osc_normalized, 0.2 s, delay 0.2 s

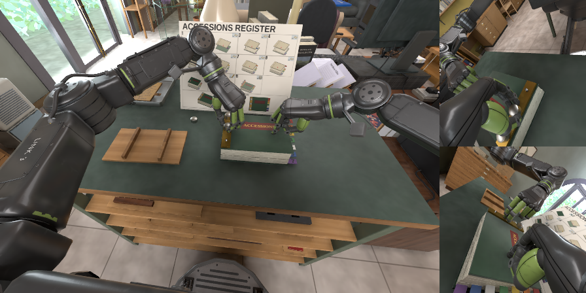R 496 -115 68, 7 35 -93, 20 91 36, 0, tips 21 44 80, 16 52 126, 6 44 75, -10 40 66, -20 34 61. L 496 36 80, 0 0 -100, 54 84 0, 16, tips 15 -32 123, 24 -63 125, 6 -65 126, -10 -42 56, -22 -41 51. Base. Head 7 49. Camera 99 8 435, 65 8 -75, 12 -99 0

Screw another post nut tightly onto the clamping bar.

[0.000, 0.000, 0.000, 0.000, 0.000, 0.000, 1.00, 0.000, 0.000, 0.000, 0.000, 0.000, 0.000, 0.000, 0.000, 0.000, 0.000, 0.000, 0.000, 0.000, 0.000, 0.000, 0.000, 0.002, 0.000, 0.000, 0.000, 0.000, 0.97, 0.000, 0.008, 0.007, 0.000, 0.000, 0.000, 0.000, 0.000, 0.000, 0.000, 0.000, 0.000, 0.000, 0.000, 0.000, 0.000, 0.000, 0.000, 0.000, 0.000]
